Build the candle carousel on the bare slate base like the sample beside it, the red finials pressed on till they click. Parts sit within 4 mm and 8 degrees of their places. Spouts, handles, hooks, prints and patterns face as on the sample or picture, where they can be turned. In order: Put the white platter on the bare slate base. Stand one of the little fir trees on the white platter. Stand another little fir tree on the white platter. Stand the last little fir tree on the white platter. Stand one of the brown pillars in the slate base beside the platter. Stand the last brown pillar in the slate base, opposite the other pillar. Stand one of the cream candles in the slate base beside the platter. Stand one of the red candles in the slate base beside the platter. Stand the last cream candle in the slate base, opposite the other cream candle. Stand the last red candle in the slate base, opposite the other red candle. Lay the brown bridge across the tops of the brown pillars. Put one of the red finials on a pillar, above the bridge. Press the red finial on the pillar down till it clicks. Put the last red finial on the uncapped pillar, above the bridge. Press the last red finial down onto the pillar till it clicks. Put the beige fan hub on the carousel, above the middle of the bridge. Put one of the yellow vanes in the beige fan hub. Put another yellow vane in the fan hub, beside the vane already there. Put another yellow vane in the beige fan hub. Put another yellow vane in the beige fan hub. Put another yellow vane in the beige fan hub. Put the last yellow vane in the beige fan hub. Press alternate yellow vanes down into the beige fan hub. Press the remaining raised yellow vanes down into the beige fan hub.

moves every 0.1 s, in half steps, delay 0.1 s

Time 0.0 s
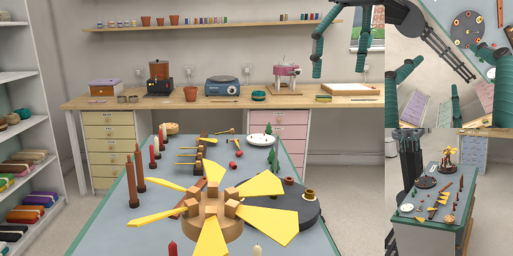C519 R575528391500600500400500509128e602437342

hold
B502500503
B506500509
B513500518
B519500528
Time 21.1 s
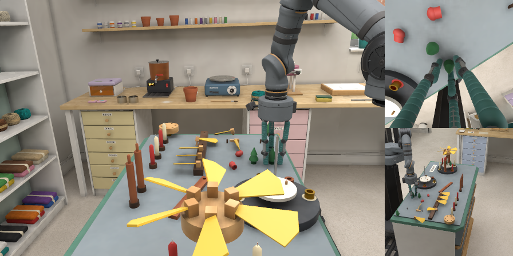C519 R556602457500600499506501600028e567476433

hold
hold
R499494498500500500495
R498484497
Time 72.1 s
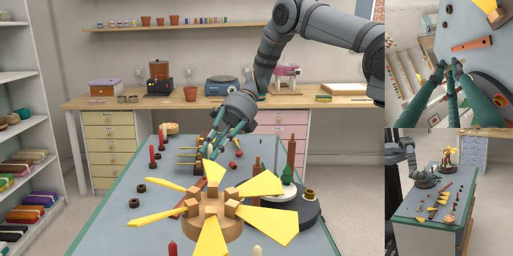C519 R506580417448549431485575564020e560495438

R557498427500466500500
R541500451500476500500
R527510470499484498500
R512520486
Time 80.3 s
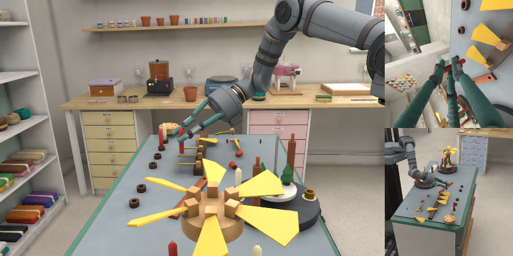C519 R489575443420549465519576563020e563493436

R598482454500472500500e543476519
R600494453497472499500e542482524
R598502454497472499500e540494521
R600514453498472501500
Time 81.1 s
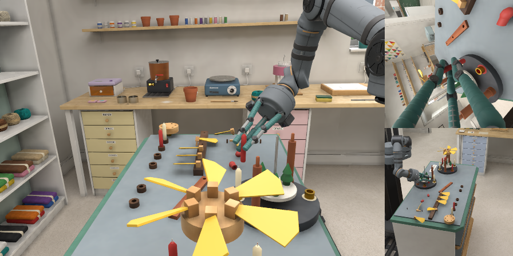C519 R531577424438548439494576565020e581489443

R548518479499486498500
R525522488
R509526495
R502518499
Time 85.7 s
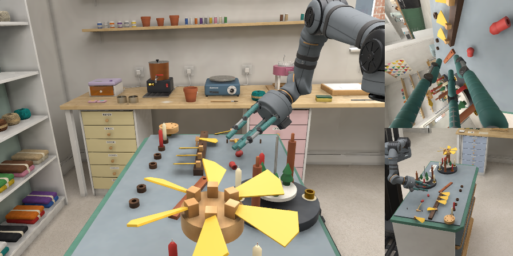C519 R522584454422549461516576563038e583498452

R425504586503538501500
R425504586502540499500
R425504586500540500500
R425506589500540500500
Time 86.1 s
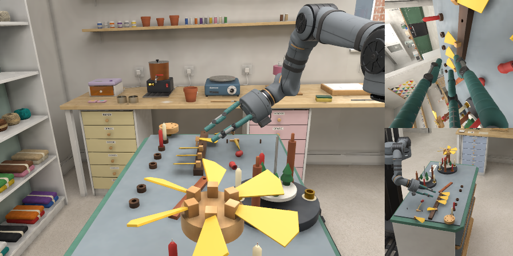C519 R508585470415549480530576558038e578501450

R426506590502540499500
R426506588503542501500
R428504587503542501500
R430504586502540499500
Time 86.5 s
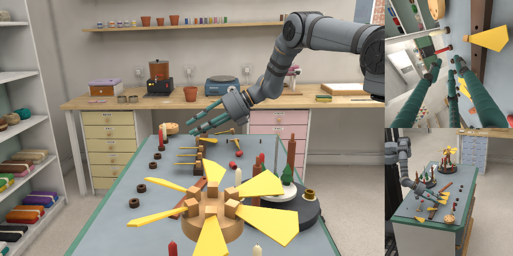C519 R489586491413549508547576546038e567507448

R437504579502536499500e455526482
R447506564502530499500e460530484
R455508543502520499500e468528489
R464512526
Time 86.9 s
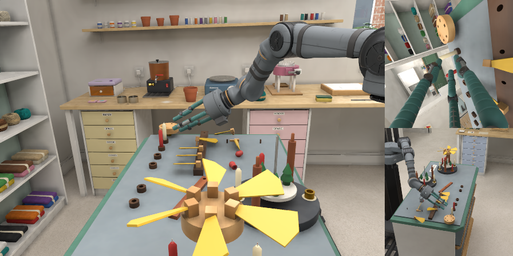C519 R478587504416549524555576536038e560511447

R481510511
hold
hold
R499500498500502500500
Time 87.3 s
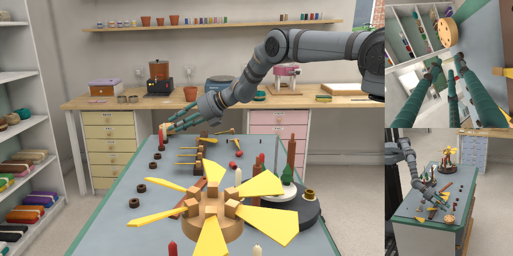C519 R475589506417549526556575535038e557515447

hold
hold
hold
hold
R489508504
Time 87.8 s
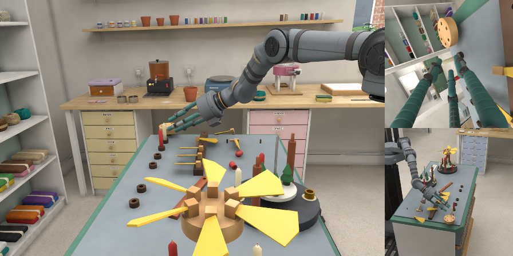C519 R475589506417549527556575535038e557515446

R477516509
R469520511
R468520512
R470516508
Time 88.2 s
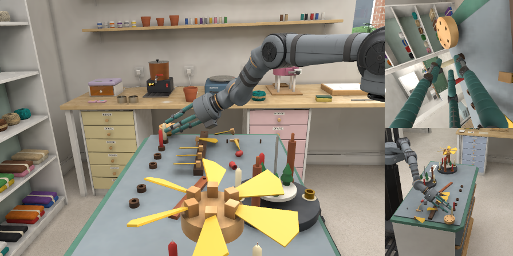C519 R470592508417549527556575535038e554521449

R476514507
R486508504
R495502503
hold
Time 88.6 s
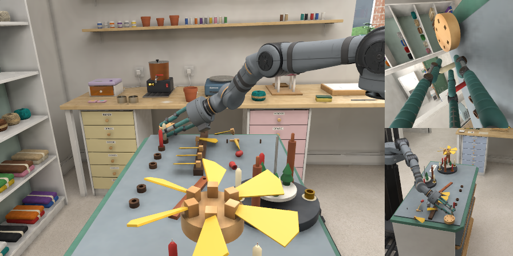C519 R465595509417549527556575535038e553524450

hold
R500500500500500500462
hold
hold
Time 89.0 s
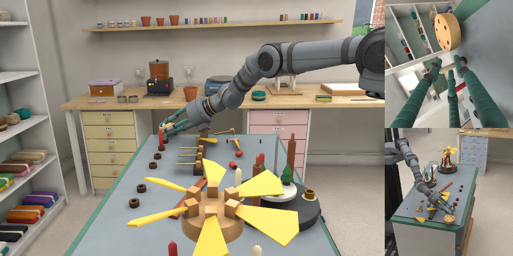C519 R465595509417549527556575535032e553524450

hold
hold
hold
hold
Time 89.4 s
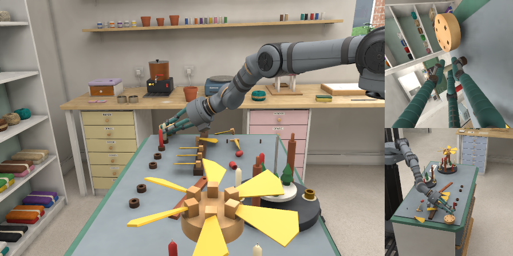C519 R465595510417549527556575535021e553524450

hold
R500496500
R500484500
R503470498
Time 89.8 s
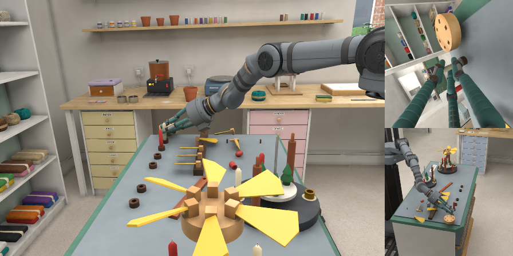C519 R465594510417549527556575535020e553524450

R512472493500498500500
R524482486500492500500
R548490474500486500500
R570492461500480500500
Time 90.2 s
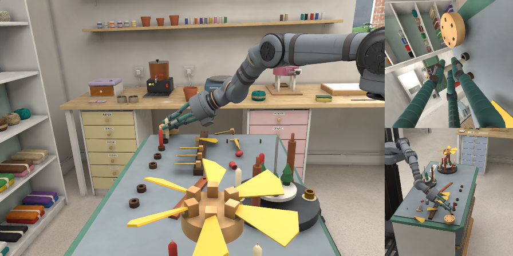C519 R469589507416549524555575537020e554518449

R587490451500476500500
R596488446498472501500
R598490445498470501500
R599490447498470501500e565474520
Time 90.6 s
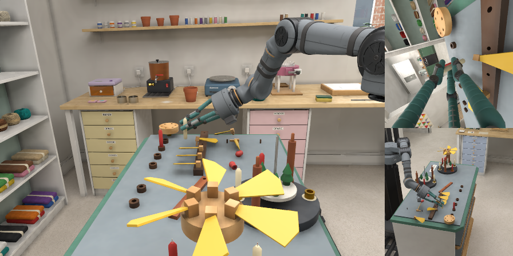C519 R489587497413549510548575546020e565509451

R598490445499470498500
R599490444499470498500
R599490444498470501500
R599490447498470501500
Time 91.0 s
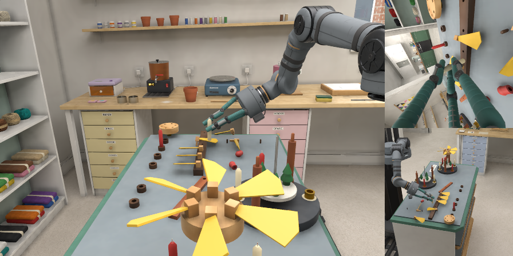C519 R512584484413549491536575556020e582501455

R599488447497472499500
R600488446497472499500
R602490445500470500500e558492512
R600490446500470500500
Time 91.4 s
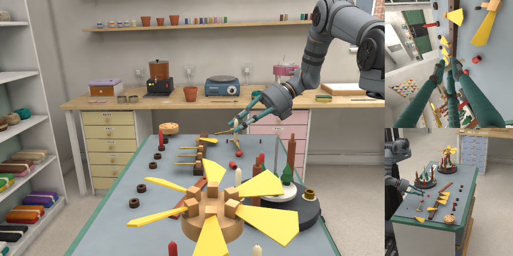C519 R534581473417549474525575562020e594497458

R600490446497470499500
R600490446497470499500
R600490446500470500500
R598490442500470500500
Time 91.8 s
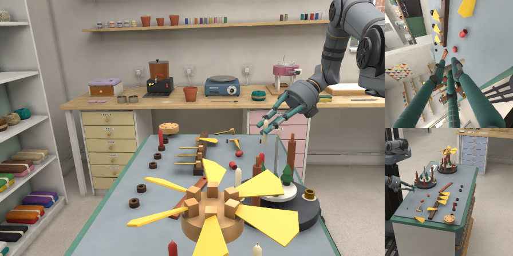C519 R556579461424549458512574566020e606493460

R591490435497468499500
R583492423497466499500
R560496409499464498500
R538498394499462498500
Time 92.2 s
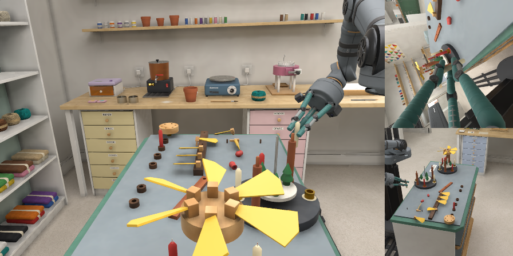C519 R571577447434549444499575567020e612491460

R510502387499462498500
R488506389500464500500
R470508394500468500500e436494466
R462508400499472498500
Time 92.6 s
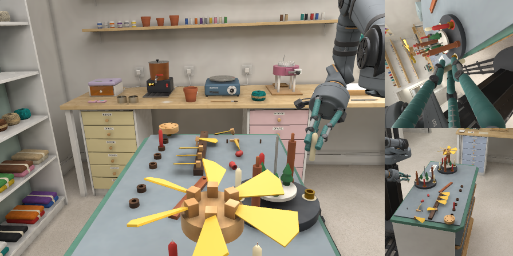C519 R571578421452549427480575564020e603486453

R459508403499474498500
R462508411500476500500
R471506431500482500500
R483508455500488500500
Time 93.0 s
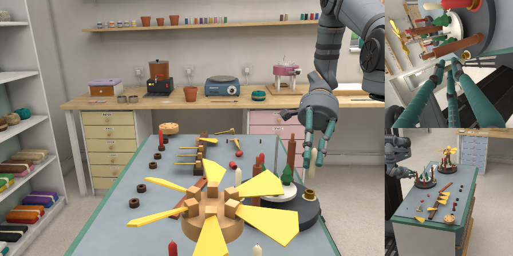C519 R563579402466549420470575559020e589486446

R491516477
R498522492500498500500
R500516500
hold
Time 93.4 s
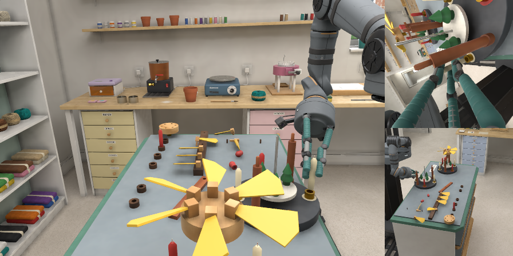C519 R562583398469549419468575558020e586489446

hold
hold
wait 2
R498506501
R498510501
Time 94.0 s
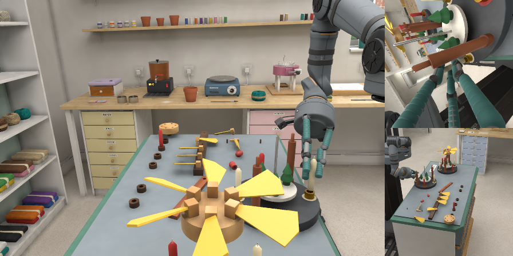C519 R562583399469550419468575558020e587489446

R500512500503500501500
R501512502
R501512502502498499500
R500512500502498499500
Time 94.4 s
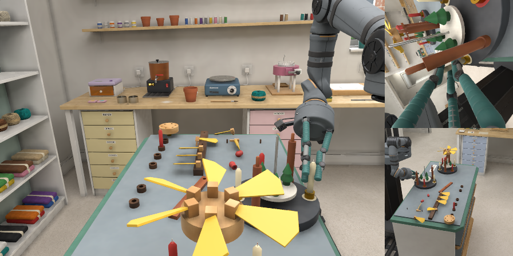C519 R562585399468550420468574559020e586491447

R500514500
R500514500
R500516500
R500516500
